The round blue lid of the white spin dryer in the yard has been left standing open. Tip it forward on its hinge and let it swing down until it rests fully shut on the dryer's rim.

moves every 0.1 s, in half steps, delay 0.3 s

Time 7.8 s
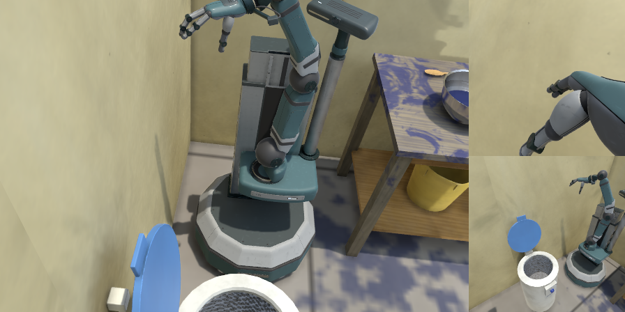C547 R492657496456588481416452475096t515488623i521606624m504606625e573706529

hold
R496502495
R493506488499498498500
R482514476499494496500
R473522460498492494500
R463532442496488493500
R457540429496486493500
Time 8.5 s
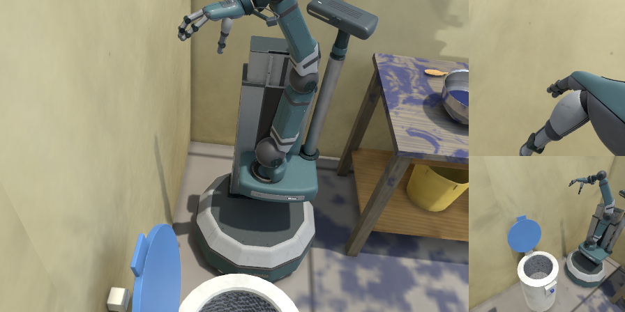C547 R490658494457588480416453473096t515488623i521606624m504606625e572706530

R456548422497486490500
R458554418497488490500
R464558418495488491500
R471562420496488493500
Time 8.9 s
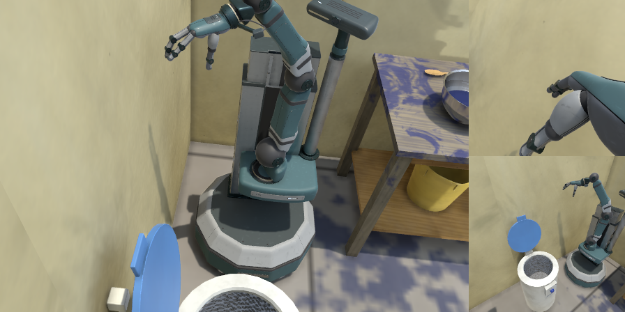C547 R481667480465590475416458466096t515488623i521606624m504606625e568705529

R476568424496490493500
R481574427496490493500
R488578429496492493500
R492582434496492493500
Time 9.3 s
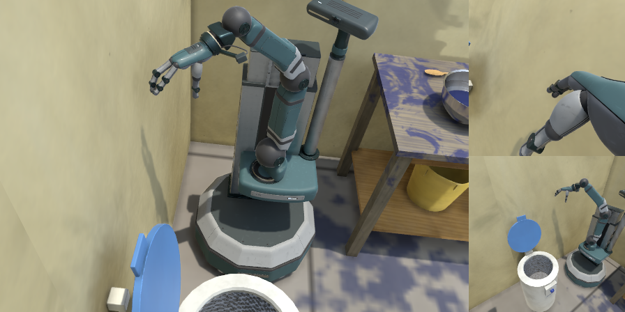C547 R474680463473592470416463460096t515488623i521606624m504606625e565705529

R496586439496492493500
R500588443499492493500
R501588445499494493500
R501590445498494491500
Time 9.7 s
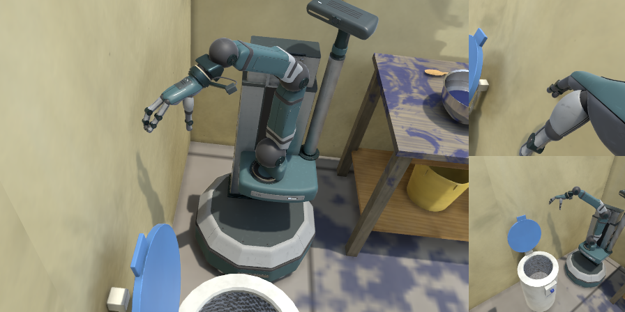C547 R472698448481592467417467456096t515488623i521606624m504606625e564705530

R501590445499494493500
R497588443499494493500
R493584438499494493500
R488578432499494493500
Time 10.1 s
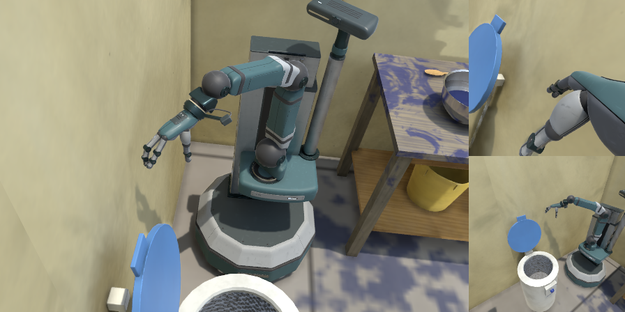C547 R472718437487593466417471452096t515488623i521606624m504606625e563704529

R486570423499494496500
R485558416499492498500
R489542418498490501500
R493526425498490504500
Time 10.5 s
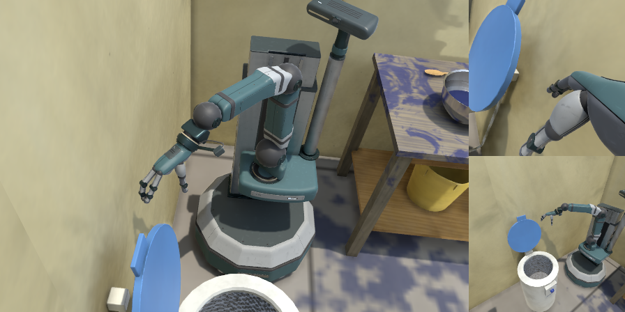C547 R470735422493594465418475449096t515488623i521606624m504606625e555704522

R497512443498492504500
R501504463498494504500
R503500482
hold
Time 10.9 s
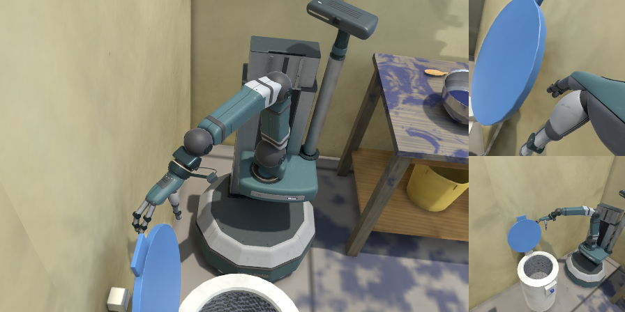C547 R468742406494593465422473443096t515488623i521606624m504606625e547705512

R500500497
hold
hold
R506498501500500500500
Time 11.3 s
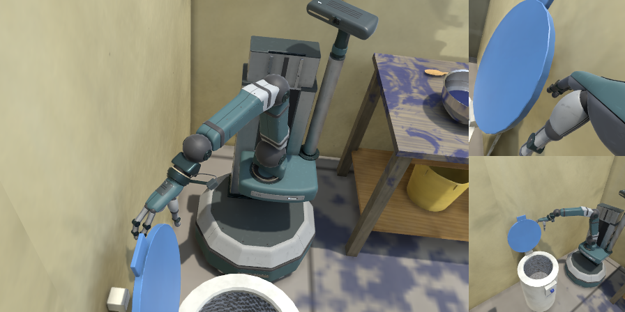C547 R468742404494593464423472442096t515488623i521606624m504606625e547706511

R510496500500498500500
R520492499500496500500
R529490497500496500500
R534488498500494500500
R537488498500494500500
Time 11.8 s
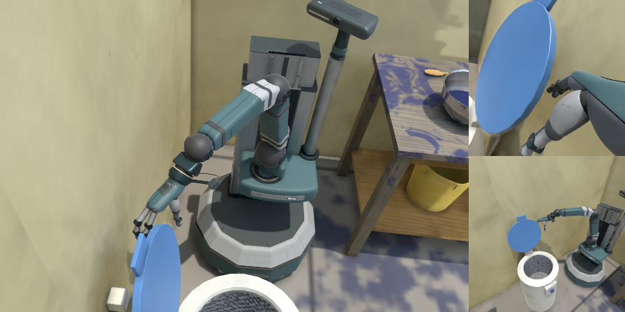C547 R470741404494593464424472441096t515488623i521606624m504606625e548705512

R540490498502494499500
R544490497502492499500
R551488496500492500500
R560490497500490500500
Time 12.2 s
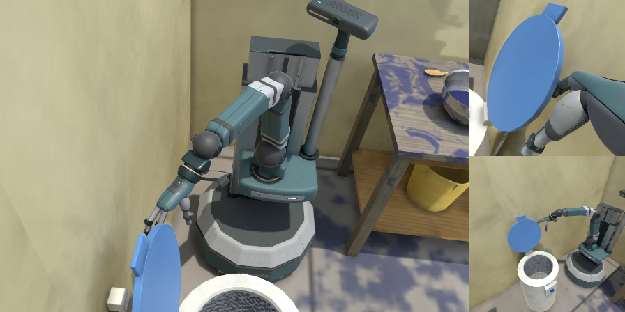C547 R478739403496593464427473438096t515488623i521606624m504606625e550705515

R568494498502488499500
R571498495502486499500
R573502497502486499500
R573506497502486499500
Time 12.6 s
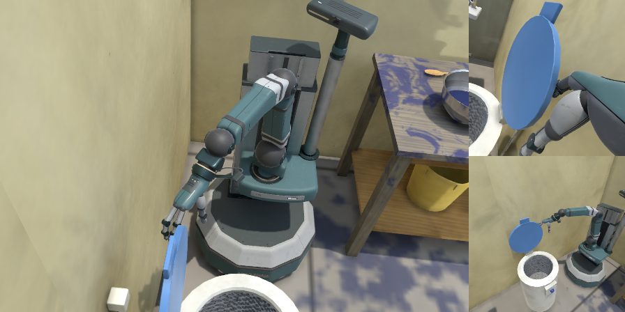C547 R490737403499593464431473432096t515488623i521606624m504606625e554704519

R571512495502486499500
R571518495502486499500
R564522496502486499500
R554522497502488499500
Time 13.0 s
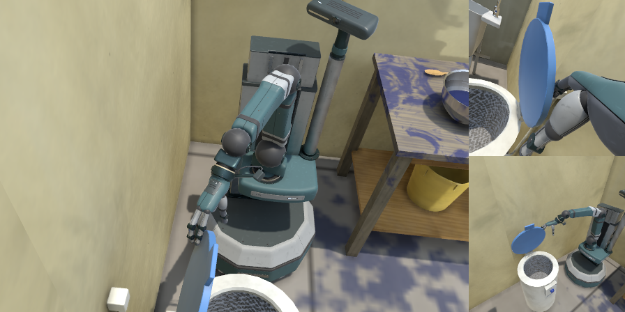C547 R506738402503594465439474426096t515488623i521606624m504606625e557704524

R541520497502492499500
R529514497502494499500
R516508497
R507502499
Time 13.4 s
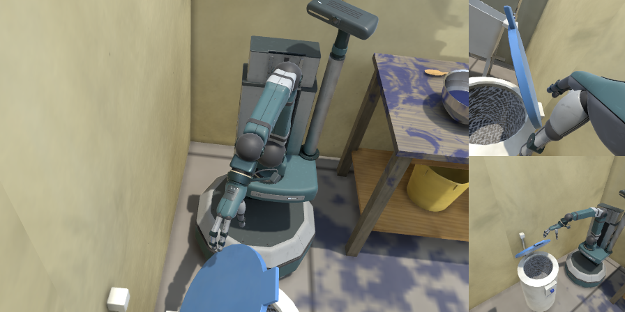C547 R517743402506594466445475420096t515488623i521606624m504606625e558704527

hold
hold
R500498500
R500492500
R500484500498500501500
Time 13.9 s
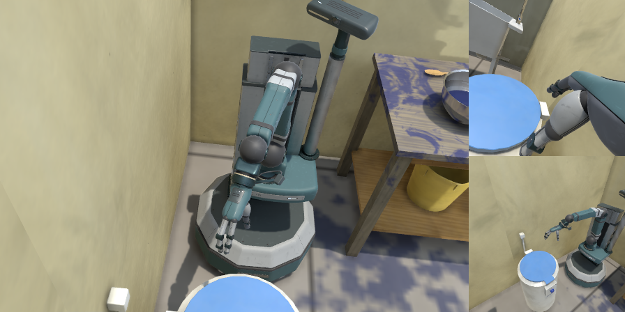C547 R519744402507594467446476420096t515488623i521606624m504606625e558704527

R500470500
R500456500497500500500
R500442500497500500500
R500434500
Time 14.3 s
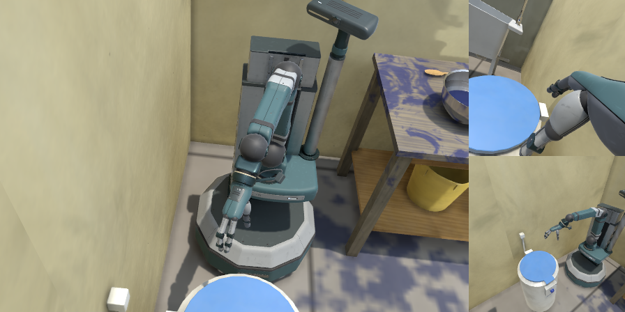C547 R519740402506594466446475420096t515488623i521606624m504606625e558704528

R500438500498500501500
R500450500496500501500
R500466500
R500478500
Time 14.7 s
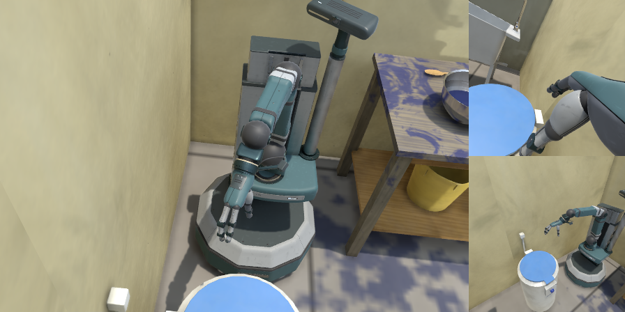C547 R519727402506593465446473420096t515488623i521606624m504606625e558704527

hold
R500498500
hold
hold
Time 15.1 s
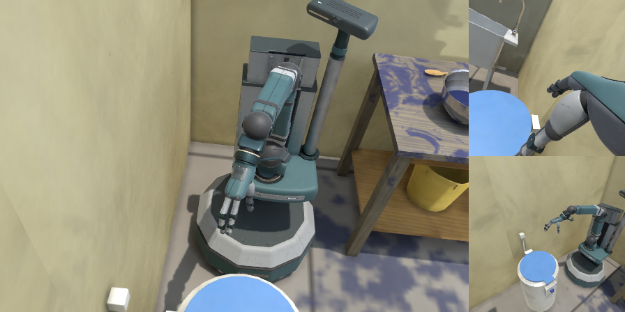C547 R519722402506593463446472421096t515488623i521606624m504606625e558704526

hold
hold
hold
hold
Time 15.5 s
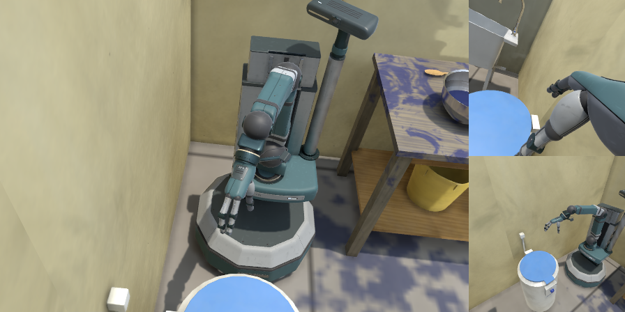C547 R519722402506593463446472421096t515488623i521606624m504606625e558704526

hold
hold
hold
hold
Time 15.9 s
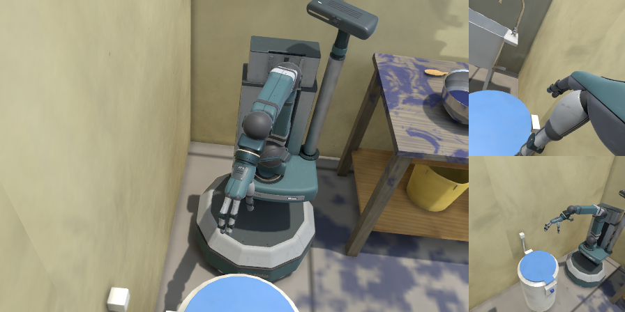C547 R519722402506593463446472421096t515488623i521606624m504606625e558704526

done
